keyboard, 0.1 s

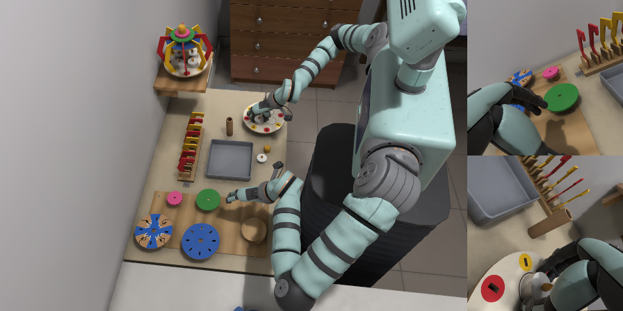R 91 1032 910, -1 98 18, -100 -2 6, 31, tips 13 15 105, 18 59 106, 3 59 106. L 24 991 548, -12 94 33, 98 7 16, 72, tips 13 3 105, 18 -82 106, 4 -82 106. Base. Camera 1082, 0 81 58, 100 0 0

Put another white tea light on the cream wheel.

R> r2 z2 thumb 0 -1 0
